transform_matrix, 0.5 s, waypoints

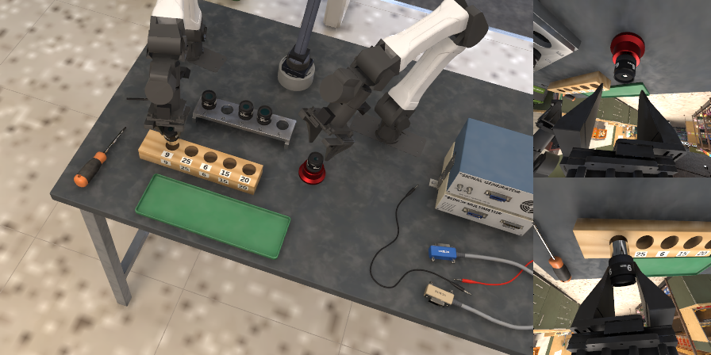R 392 -160 98, 34 15 -93, -38 92 1, 37. L 267 175 102, 49 -29 -83, 50 86 0, 60. Camera 1073 329 1181, -52 -18 -84, -43 90 8
right matrix: -0.860 -0.382 0.339 0.392 -0.352 0.924 0.150 -0.160 -0.370 0.010 -0.929 0.098; gripper: 0.037
left matrix: -0.715 0.502 0.486 0.267 0.413 0.865 -0.286 0.175 -0.564 -0.004 -0.826 0.102; gripper: 0.060

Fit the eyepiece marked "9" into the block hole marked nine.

right matrix: -0.873 -0.366 0.321 0.392 -0.342 0.930 0.131 -0.162 -0.346 0.005 -0.938 0.083; gripper: 0.027
left matrix: -0.715 0.501 0.487 0.267 0.412 0.865 -0.284 0.175 -0.564 -0.003 -0.826 0.102
